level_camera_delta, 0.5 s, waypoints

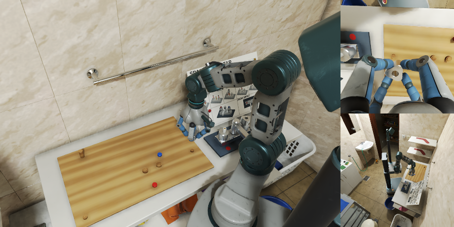R 105 782 748, -1 100 0, -97 -1 23, 30, tips 0 -25 156, 23 0 156, 0 24 157, -27 0 157. Base. Camera 916, 1 67 74, 100 -2 0

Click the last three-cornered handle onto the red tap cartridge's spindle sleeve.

R612483549500503500485t500523488i468499481m497467479r537499476 B500500500
